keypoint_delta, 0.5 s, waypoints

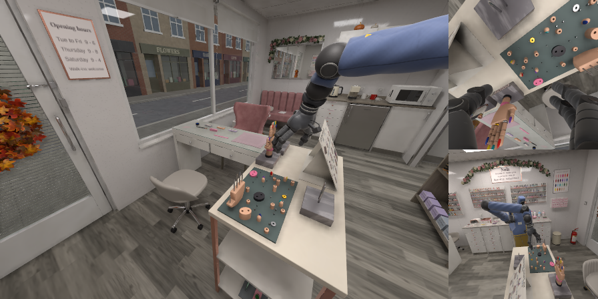R 299 307 620, -8 95 30, -95 2 -31, 114, tips 0 -72 177, 15 65 178, -15 65 178. Camera 1412, 0 47 88, 100 0 0

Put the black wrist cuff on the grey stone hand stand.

R445572489469510464543508472t500516500i500478500m500478500
